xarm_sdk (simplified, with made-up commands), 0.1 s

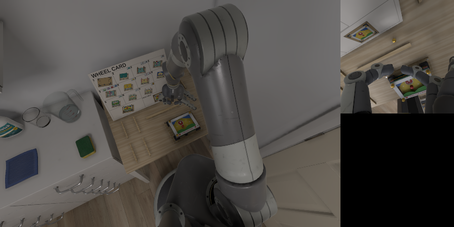R 453 331 79, -1 -1 -100, 29 -96 1, 15, tips 0 -20 158, 30 124 157, 0 18 160, -30 124 157. Base. Head 20 62. Camera 0 180 860, 44 16 -88, 35 -94 0
arm.set_servo_cartesian([453.4, 330.9, 79.4, 179.6, 0.4, 16.6])
arm.set_gripper_position(82)
arm.move_thumb(0.0, -20.1, 157.6)
arm.move_index(30.3, 124.4, 157.0)
arm.move_middle(0.0, 17.9, 159.6)
arm.move_ring(-30.3, 124.5, 157.0)
base.move(0.0, 0.0, 0.0)
head.move(20.3, 62.2)

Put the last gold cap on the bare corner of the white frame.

arm.set_servo_cartesian([489.9, 351.0, 61.2, 179.9, -0.1, 16.6])
arm.set_gripper_position(84)
arm.move_thumb(0.0, -20.2, 157.7)
arm.move_index(30.3, 123.9, 157.6)
arm.move_middle(0.0, 17.5, 160.0)
arm.move_ring(-30.3, 123.9, 157.5)
base.move(-0.1, 0.0, 0.0)
